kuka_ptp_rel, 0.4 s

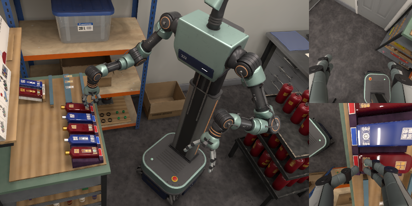R joints 11 26 86 23 -92 28, 492 -415 98, 9 -6 -99, 86 -50 11, 10, tips 0 -12 135, 12 16 148, -12 14 148. L joints -10 41 137 32 -92 119, 421 310 252, 43 0 -90, 0 -100 0, 126, tips 0 75 145, 12 -74 147, -12 -74 147. Torso joints 825. Base. Camera 1190 547 1331, -58 -41 -71, -67 73 13

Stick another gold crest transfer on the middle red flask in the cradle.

R: PTP_REL {A1 -0.04, A2 0.10, A3 0.36, A4 0.10, A5 -0.29, A6 0.14}
R: GRIP(9.1)
R: SET_thumb({thumb_x 0.0, thumb_y -2.2, thumb_z 1.0})
R: SET_middle({middle_x 0.0, middle_y 1.3, middle_z 0.1})
L: PTP_REL {A1 -0.04, A2 0.11, A3 0.00, A4 0.06, A5 0.09, A6 0.07}
